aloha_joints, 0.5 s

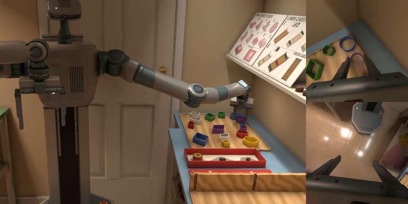R joints 105 33 -88 115 -74 94 -97, 510 -114 274, 0 0 -100, 0 100 0, 128. L joints 50 55 99 50 105 70 37, 73 1024 41, -39 32 -86, 64 77 -1, 54. Torso joints 669. Base. Camera 1619 -95 694, -90 32 -30, 32 95 4
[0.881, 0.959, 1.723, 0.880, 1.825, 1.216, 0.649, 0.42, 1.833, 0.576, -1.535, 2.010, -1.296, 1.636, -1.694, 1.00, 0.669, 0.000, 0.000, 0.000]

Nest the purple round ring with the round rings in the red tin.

[0.987, 0.785, 1.595, 1.183, 1.824, 1.322, 0.576, 0.35, 1.832, 0.577, -1.535, 2.010, -1.297, 1.636, -1.694, 1.00, 0.669, 0.000, 0.000, 0.000]
